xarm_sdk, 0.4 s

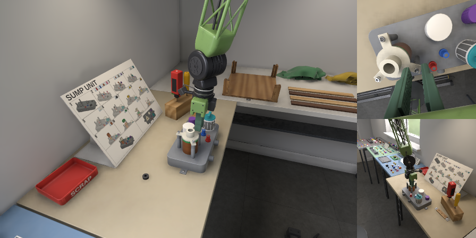R 745 -28 112, 7 2 -100, 36 -93 0, 19. Camera 387 480 546, 56 -63 -53, -75 -66 -2
arm.set_servo_cartesian([744.9, -28.1, 112.2, 179.9, -4.0, 21.2])
arm.set_gripper_position(153)

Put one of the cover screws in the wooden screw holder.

arm.set_servo_cartesian([744.9, -28.2, 103.2, 180.0, -4.0, 21.2])
